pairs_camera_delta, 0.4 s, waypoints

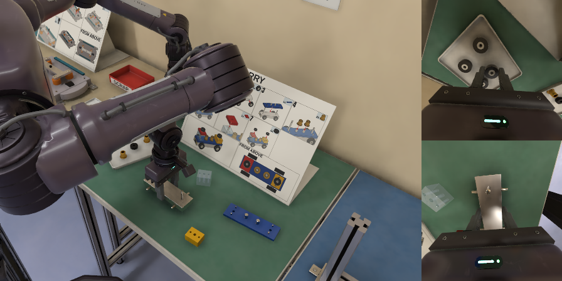R -120 137 1015, -5 74 67, -63 50 -59, 44. L -115 -137 1307, -5 75 66, -14 65 -75, 31. Base. Camera 807, 4 -74 -67

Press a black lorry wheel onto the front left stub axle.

R: position x=+3 y=-32 z=-13 rotation rx=+4.3 ry=+7.0 rz=+19.4 grip=-10 | L: position x=+0 y=+0 z=+0 grip=-30 | base forward=+0 left=+0 turn_left=+0.0
